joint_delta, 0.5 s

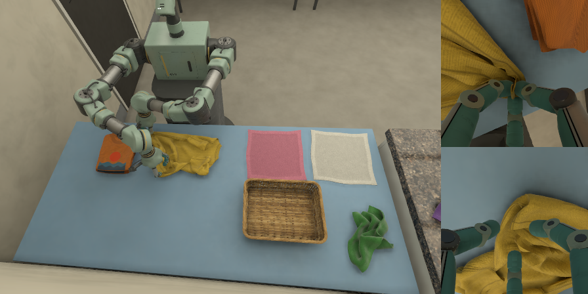R joints 99 17 -102 82 -111 99 18, 551 -63 885, 0 0 -100, -97 -26 0, 39, tips 0 -27 147, 24 14 147, -24 14 147. L joints 92 -10 -100 104 -119 82 12, 318 -185 832, 0 -20 -98, 17 -96 20, 1, tips 0 8 146, 7 -5 148, -8 -4 146. Torso joints 282. Base. Camera 968 315 1835, -49 -10 -87, -8 99 -7

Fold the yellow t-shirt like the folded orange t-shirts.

R471502497526481474538478t500505501i495497500m505496500 L500500500500500500500544t500469477i462523460m537520464 B500500500
